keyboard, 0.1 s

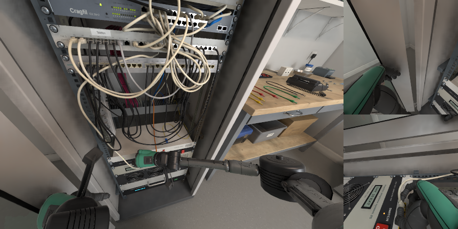R -113 556 342, -33 70 64, -94 -16 -31, 0, tips 17 36 107, 21 57 110, 6 45 62, -10 43 56, -22 42 51. L -215 401 118, 0 90 43, 100 -3 6, 96, tips 15 12 123, 21 -106 124, 4 -106 125, -13 -107 122, -28 -104 102. Camera 1169, 5 60 80, 100 -9 0

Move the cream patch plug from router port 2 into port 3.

R> d6 w1 i2 e2 thumb 1 1 0
